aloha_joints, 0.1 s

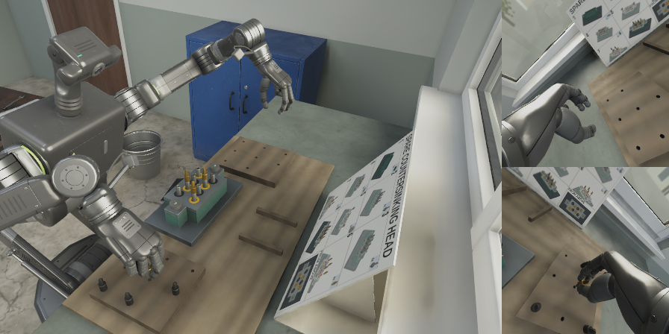R joints 137 59 -95 113 -99 82 -123, 543 -250 73, 0 0 -100, 100 -4 0, 5, tips 16 36 125, 24 55 125, 6 57 126, -10 40 62, -21 39 56. L joints 143 61 -92 92 91 -87 29, 564 345 164, 0 0 -100, -100 4 0, 37, tips 15 -21 124, 24 -72 125, 6 -73 125, -10 -40 66, -21 -39 60. Torso joints 106. Base. Camera 875 -550 633, -31 74 -60, 91 42 5
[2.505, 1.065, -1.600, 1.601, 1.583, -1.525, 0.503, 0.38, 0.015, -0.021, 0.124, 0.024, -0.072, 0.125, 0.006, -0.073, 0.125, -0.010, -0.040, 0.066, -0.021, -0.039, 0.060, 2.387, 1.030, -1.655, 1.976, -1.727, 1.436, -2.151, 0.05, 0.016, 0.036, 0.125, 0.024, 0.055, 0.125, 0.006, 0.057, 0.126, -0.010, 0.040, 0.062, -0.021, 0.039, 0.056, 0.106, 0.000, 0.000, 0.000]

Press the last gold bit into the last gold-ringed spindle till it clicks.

[2.504, 1.066, -1.600, 1.601, 1.583, -1.525, 0.503, 0.38, 0.016, -0.021, 0.124, 0.024, -0.072, 0.126, 0.005, -0.072, 0.125, -0.010, -0.039, 0.066, -0.021, -0.039, 0.059, 2.449, 0.980, -1.601, 1.887, -1.651, 1.517, -2.202, 0.00, 0.016, 0.045, 0.122, 0.023, 0.052, 0.124, 0.006, 0.050, 0.123, -0.010, 0.040, 0.061, -0.020, 0.039, 0.055, 0.106, 0.000, 0.000, 0.000]
